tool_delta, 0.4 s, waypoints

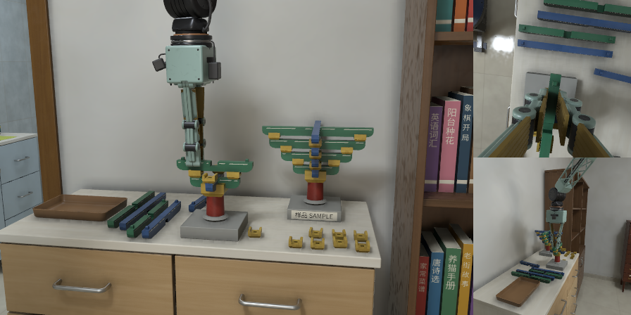R -95 203 1071, 1 100 1, 20 -1 98, 15. Camera 378, 0 19 98, 100 1 0

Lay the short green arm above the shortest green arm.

R500500505500500500485
